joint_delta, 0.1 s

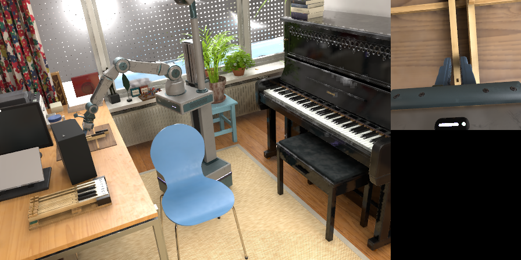R joints 11 64 0 75 -12 13 17, 769 -146 47, 46 -13 -88, -29 -96 0, 16. Torso joints 543. Base. Camera 1334 2058 1039, -51 -74 -44, -79 61 -12

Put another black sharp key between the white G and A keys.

R500500500500500500500484 B500500500
